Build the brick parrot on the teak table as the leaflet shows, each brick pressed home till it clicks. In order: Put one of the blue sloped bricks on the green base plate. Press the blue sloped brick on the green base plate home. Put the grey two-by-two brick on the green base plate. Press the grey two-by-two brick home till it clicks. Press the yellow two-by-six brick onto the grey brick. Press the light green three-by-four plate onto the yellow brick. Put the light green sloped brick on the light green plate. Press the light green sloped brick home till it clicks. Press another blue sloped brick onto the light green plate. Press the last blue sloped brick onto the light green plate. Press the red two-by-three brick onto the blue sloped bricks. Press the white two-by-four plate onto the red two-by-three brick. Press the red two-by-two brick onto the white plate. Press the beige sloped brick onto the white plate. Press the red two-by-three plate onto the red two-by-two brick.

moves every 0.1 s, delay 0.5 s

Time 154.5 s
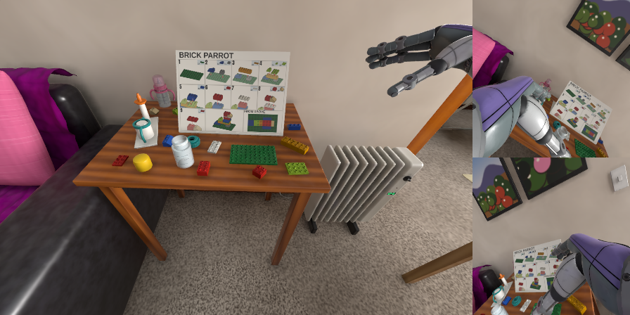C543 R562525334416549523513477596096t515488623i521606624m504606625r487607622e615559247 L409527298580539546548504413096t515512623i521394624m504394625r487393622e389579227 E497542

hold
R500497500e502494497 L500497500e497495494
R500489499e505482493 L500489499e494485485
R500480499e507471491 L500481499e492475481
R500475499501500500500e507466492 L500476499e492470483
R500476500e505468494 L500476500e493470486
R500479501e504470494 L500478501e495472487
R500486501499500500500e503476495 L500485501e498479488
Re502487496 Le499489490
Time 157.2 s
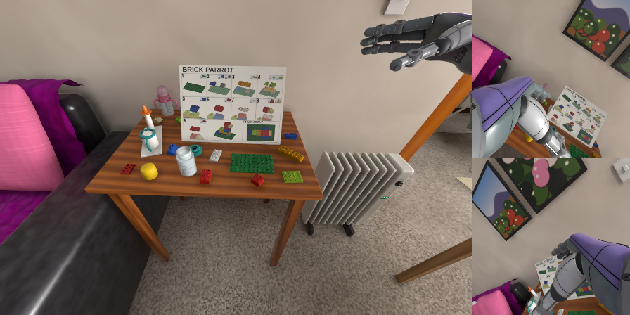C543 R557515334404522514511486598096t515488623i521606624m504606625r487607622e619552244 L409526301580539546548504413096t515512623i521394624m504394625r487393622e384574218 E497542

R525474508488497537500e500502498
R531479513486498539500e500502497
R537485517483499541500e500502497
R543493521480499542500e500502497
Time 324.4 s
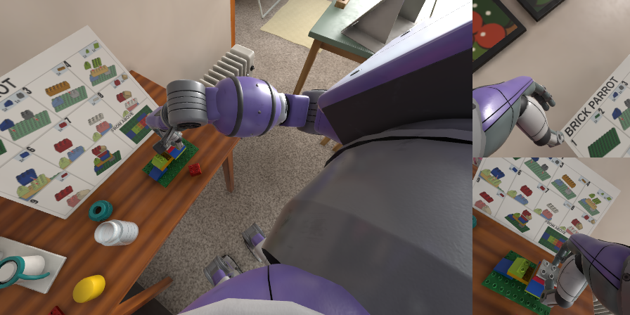C566 R450611311496600494418500557015t518526607i517567608m506545563r490543556e545582314 L362552278455582535548555432049t515486624i524421625m507421625r490460566e395552173 E460566

hold
R501501500t500502500i501497499
R501500500500500499500t500500501i500499500
R500500500501500498500t500499500i500501500
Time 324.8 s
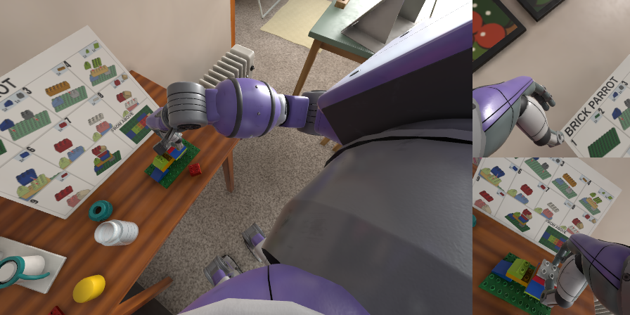C566 R450612311496600494418500557015t518526607i517567608m506545563r490543556e545582313 L362552278455582535548555432049t515486624i524421625m507421625r490460566e395552173 E460566

R500498499503500498500t500498500i500502500
R500492499504500498500t500497500i500502500
R500486499504500498500t499497500i499503500
R500489500m500499503r500499502
R500496500501500499500t499500499m500500506r500498506
Rm500500506r500497507
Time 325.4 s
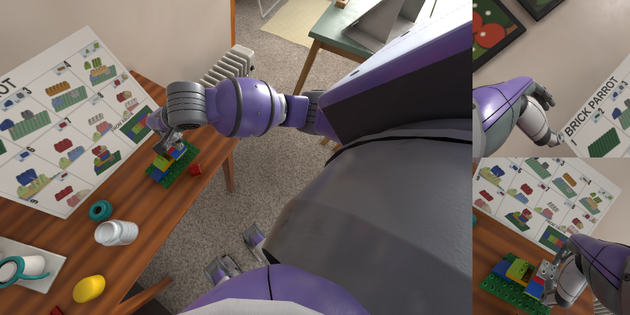C566 R450611311497600495418500557016t518525607i517568608m506545563r490543556e544582313 L362552278455582535548555432049t515486624i524421625m507421625r490460566e395552173 E460566

Ri500500499m500500506r500498506
Rt500503500i500496499m500499506r500499505
R500501500t501505500i501495499
R500503500i501495500
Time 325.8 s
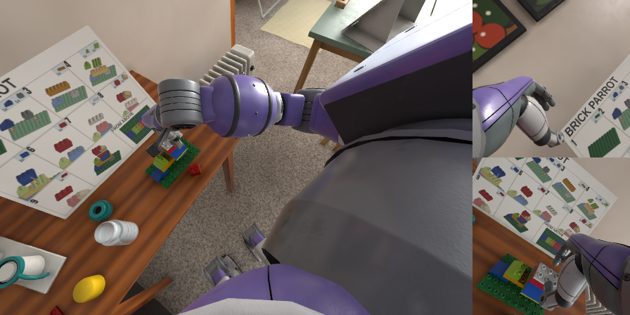C566 R450607311499600500418500557021t517522607i517571608m506544564r490543557e541581314 L362552278455582535548555432049t515486624i524421625m507421625r490460566e396552173 E460566

R500503500i500495500
R500503500i500496500
Rt500502500i501495500
R500502500t500503500i501495500
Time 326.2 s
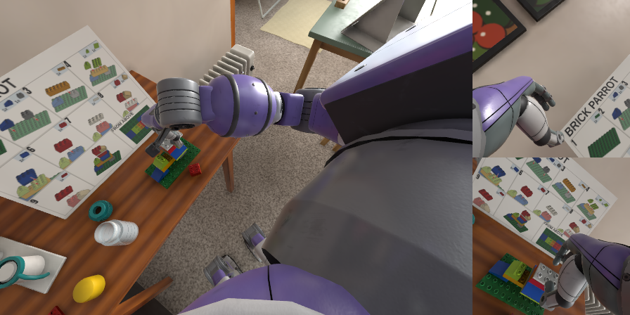C566 R450607311500600500418500557020t517523606i517571608m506544572r490540564e541581314 L362552278455582535548555432049t515486624i524421625m507421625r490460566e395552173 E460566

R500502500t500504500i501495500
R500502500t500504500i500495500
R500503500t500503500
R500506500t500503500
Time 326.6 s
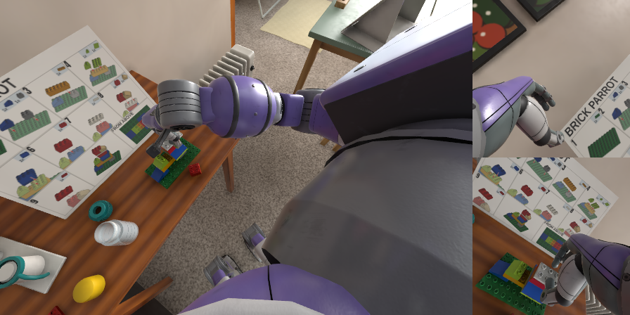C566 R450608311500600500418500557012t518527606i518565608m506543574r490540566e541582314 L362552278455582535548555432049t515486624i524421625m507421625r490460566e395552173 E460566

R501509500t500503500
R501512499t500503500
R501515499i500501501
R501515500t501505498i501494498m500500499r500500499
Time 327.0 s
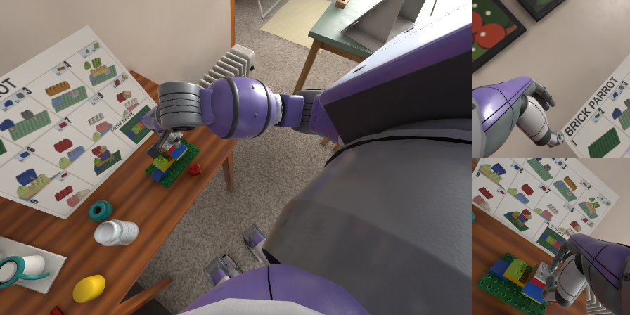C566 R450609311500600500418500557005t518531606i519559607m506543574r490540566e541582314 L362552278455582535548555432049t515486624i524421625m507421625r490460566e395552173 E460566

Rt502512495i502489495m500500497r500500497
R502512499t503515493i503485493
R503503498t502511495i502488496m500500497r500500497
R503494498t501509496i501490497m500500497r500500497
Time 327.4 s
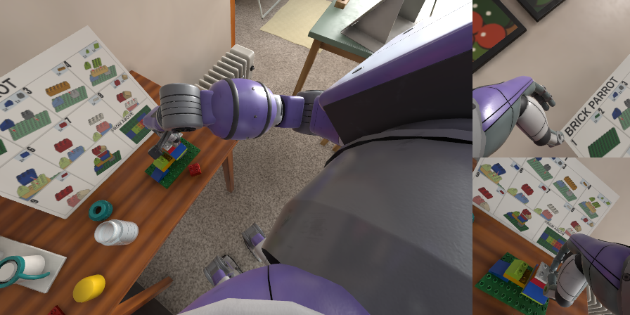C566 R450610311499600500418499557000t517536605i519557606m506543574r490540566e542582314 L362552278455582535548555432049t515486624i524421625m507421625r490460566e395552174 E460566

R502485499t501509496i501491497m500500497
R500478500t500497503i499505503m500499503r500500504
R499480500m500500506
R499488500
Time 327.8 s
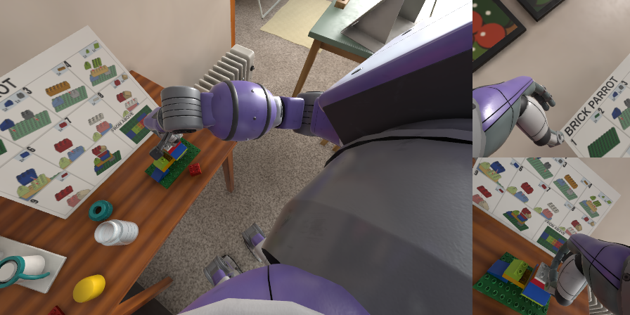C566 R450611311498600501418498557000t518541602i520553603m506543571r490540563e542582313 L362552278455582535548555432049t515486624i524421625m507421625r490460566e395552173 E460566

R500496500
hold
hold
R500490500 L509505501498507500500t500502500i500498500m500498500
